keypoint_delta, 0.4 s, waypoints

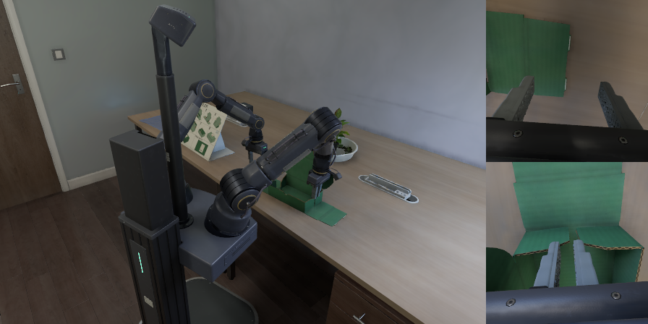R 323 782 1179, -3 100 6, -71 2 -71, 14. L 71 759 1425, 5 100 -5, -70 7 71, 72. Base. Camera 848, 0 46 89, 100 0 0

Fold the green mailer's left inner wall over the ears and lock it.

R499512499501501500494500493 L471545530487494512488507512 B500500500
